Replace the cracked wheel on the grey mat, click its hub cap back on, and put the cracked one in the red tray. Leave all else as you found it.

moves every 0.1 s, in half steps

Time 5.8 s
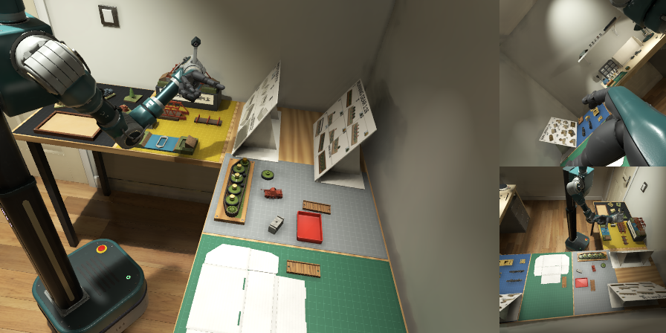C539 R475616481575501434434488426096t515488623i523606624m506606625r490540567l479539560e406661480

B500485578
B500486574
B500488570
B499489566
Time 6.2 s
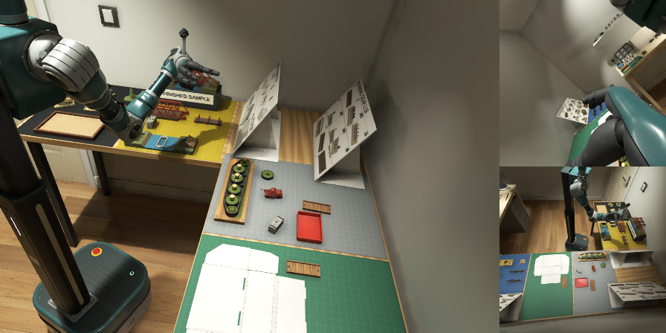C539 R471616503587501450451488414096t515488623i523606624m506606625r490540567l479539560e403661488

B499489560
B499490555
B500491549
B500492543
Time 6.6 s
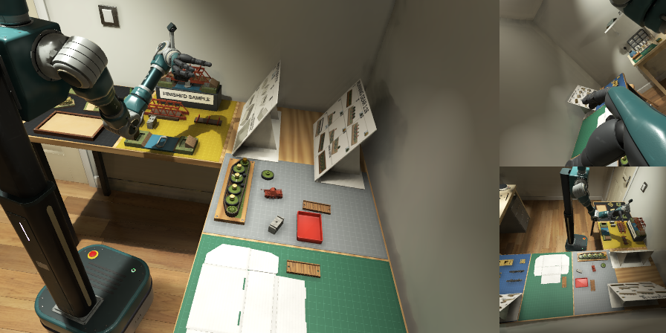C539 R464616518593501464464488407096t515488623i523606624m506606625r490540567l479539560e400661494

B500493536
B500495530
B500496524
B500497517
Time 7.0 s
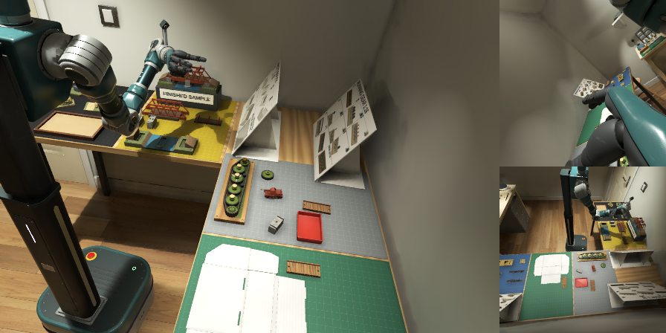C539 R460616526596501472472488405096t515488623i523606624m506606625r490540567l479539560e398661497

B500498510
hold
hold
hold
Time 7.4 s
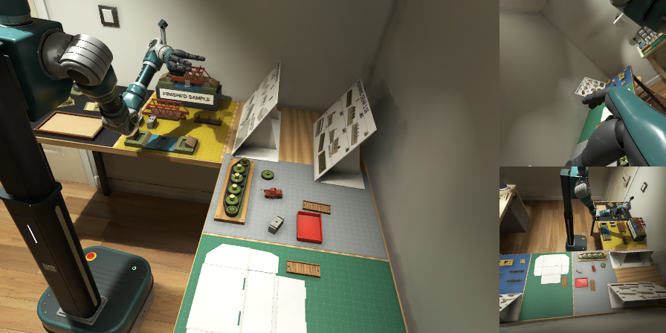C539 R460616527596501473473488404096t515488623i523606624m506606625r490540567l479539560e397661497

R543490487490490507500t500504501i500493501m500496500e546514481
R585482476483478514500t500510501i500487501m500490500e588524459
R608478468476472518500t500511501i501486501m500488500e593524449
R601480469476470518500t500512500i501489500m500488500
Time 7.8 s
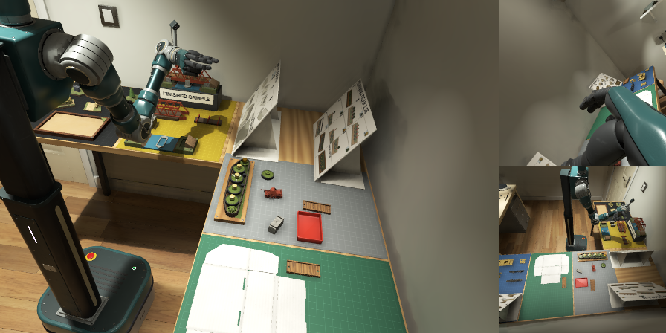C539 R474613524599506484486477404083t515497624i523593626m506597625r490540567l479539560e410664491

R588482473476472518500t500512500i500489500m500488500
R580482473476472518500t500513500i500489500m500488500
R574484473476472518500t500513500i500489500m500488500e557510450
R570486474476470518500t500511500i500488500m500488500e577506439
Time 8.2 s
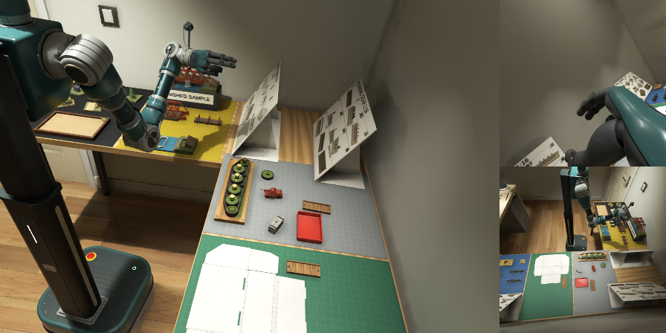C539 R493610519598519503511458410050t515514624i524577626m506580625r490540567l479539560e419667483

R563488476476470518500t500510500i500488500m500488500e569502442
R556492477474470519500t500509500i500494500m500489500e545502451
R547494477474472519500t500508500i500496500m500495500e530502457
R541496477476472518500t500503500m500497500
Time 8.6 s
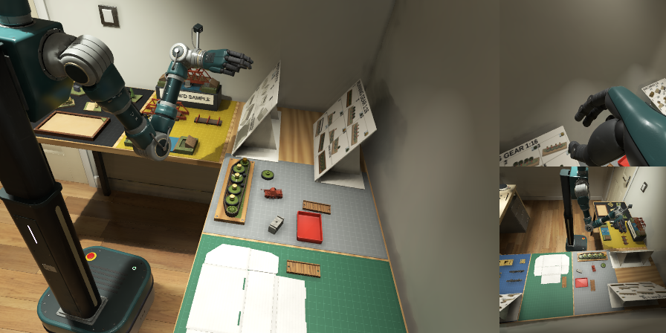C539 R504609515592534518535446423029t515525624i524568626m506569625r490540567l479539560e430667472

R537500475476472518500t500499500
R533502476476472518500t500504499i500497499m500496499r500500499l500500499
R527506476476472518500t500502500i500500499m500499500l500501500
R522508476476472518500i500501500l500500501e529496450
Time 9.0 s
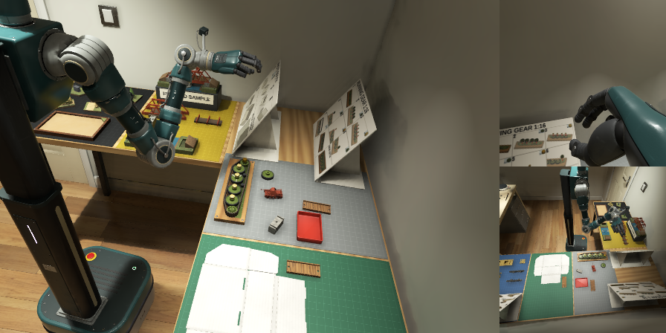C539 R511611512584547528553441439024t515527624i524566625m506566625r490540566l479539559e435667464

R517514475476470518500l500500501e528494445
R515516475476472518500e525492445
R509522475476472518500e521492447
R503524475477472519500e518492444
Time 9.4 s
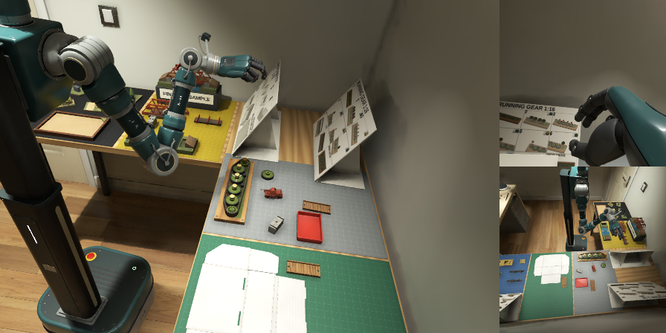C539 R514615507571562533571440462026t515526624i524568625m506567625r490540566l479539560e440666453

R500530475477472519500e515492441
R499534473476472518500e511492439
R498542472476472518500
R493544470476470518500
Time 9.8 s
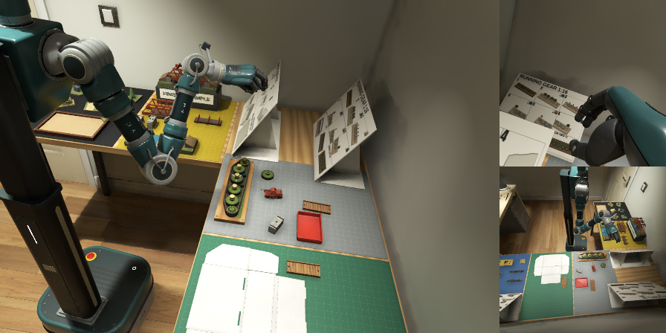C539 R513624502553578534584447491026t515526624i524568625m506567625r490540566l479539560e442664441

R491550467476472518500
R489556466476472518500
R488564464477472519500
R485568464477472519500
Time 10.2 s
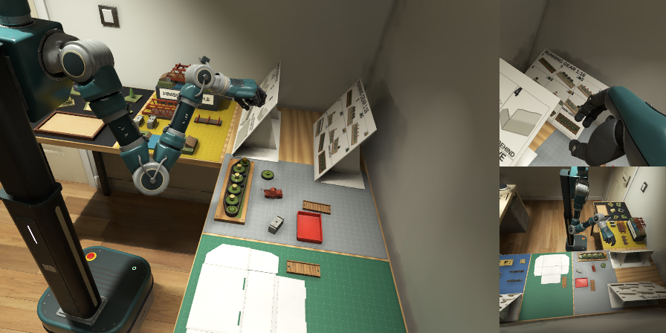C539 R511637495536589529590459516026t515526624i524568625m506567625r490540566l479539560e439663429

R484574463474472519500e477486430
R484580460474472519500e477482430
R484588457476472518500
R482594456476472518500
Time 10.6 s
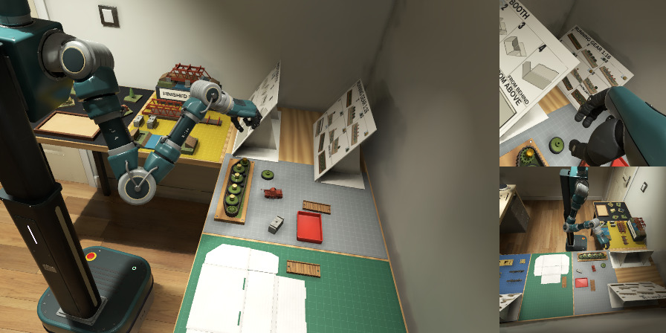C539 R507654486519596518588475540026t515526624i524568625m506567625r490540566l479539560e434660416

R482598453476472518500
R482600453477474517500
R485588459481478515500
R488568467486482511500
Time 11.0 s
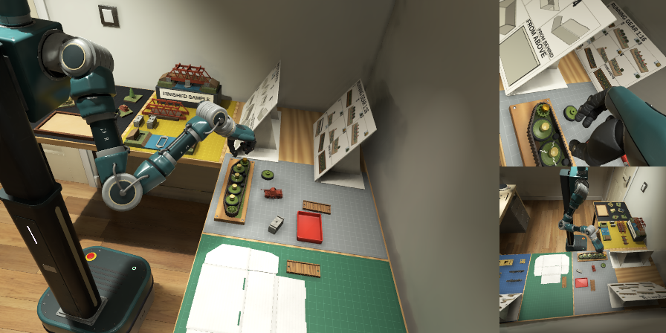C539 R504673477506600506582492557026t515526624i524568625m506567625r490540566l479539560e428657405

R492538483491490506500
R494516494
hold
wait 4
R499498504
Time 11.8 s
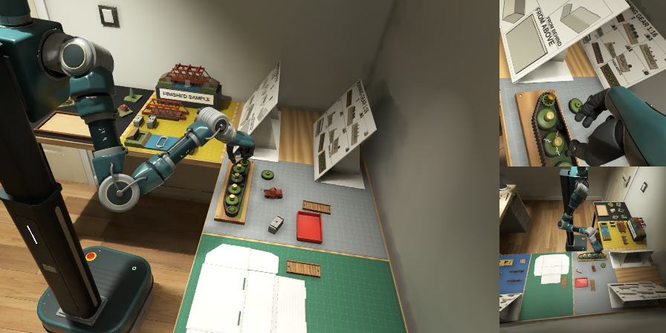C539 R503676475504600503580494560026t515526624i524568625m506567625r490540566l479539560e427655403

hold
hold
hold
R497522500
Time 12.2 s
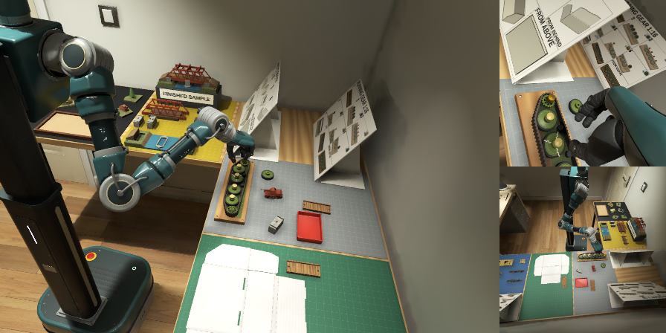C539 R503676475505600503580494560026t515526624i524568625m506567625r490540566l479539560e427656403

R496546499
R494560497
R494556497
R496550499
